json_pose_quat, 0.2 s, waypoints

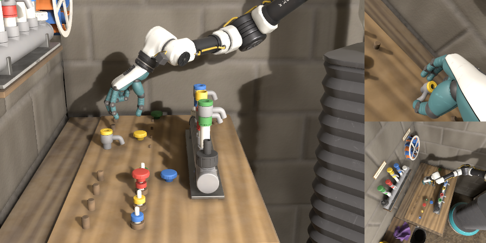R 434 -572 141, 0 0 -100, 85 -53 0, 48, tips 15 15 124, 23 79 126, 6 79 125, -10 40 66, -22 39 59. Base. Camera 1243 394 552, -69 -64 -33, -68 73 0
{"arm": {"position": [0.434, -0.572, 0.141], "rotation": [0.000, -0.875, -0.484, 0.001], "gripper": 0.048, "thumb": [0.015, 0.015, 0.124], "index": [0.023, 0.079, 0.126], "middle": [0.006, 0.079, 0.125], "ring": [-0.010, 0.040, 0.066], "little": [-0.022, 0.039, 0.059]}, "base": [0.000, 0.000, 0.000]}

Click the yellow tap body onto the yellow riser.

{"arm": {"position": [0.443, -0.619, 0.112], "rotation": [-0.003, -0.873, -0.488, 0.000], "ring": [-0.010, 0.041, 0.065], "little": [-0.021, 0.040, 0.060]}}
